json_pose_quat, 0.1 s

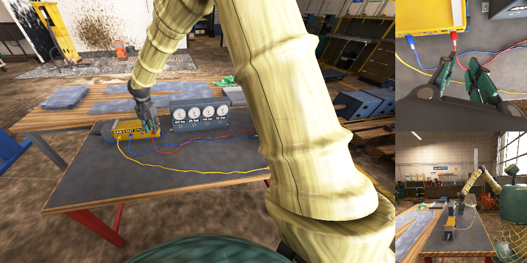R 756 -3 143, 7 -3 -100, -52 -85 -1, 29. Base. Head -20 41. Camera 130 -30 617, 71 -26 -65, -34 -94 0
{"arm": {"position": [0.756, -0.003, 0.143], "rotation": [0.004, 0.962, -0.270, 0.037], "gripper": 0.029}, "base": [0.000, 0.000, 0.000], "head": [-0.346, 0.708]}

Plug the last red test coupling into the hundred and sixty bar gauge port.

{"arm": {"position": [0.743, -0.055, 0.154], "rotation": [0.010, 0.948, -0.315, 0.034], "gripper": 0.032}}
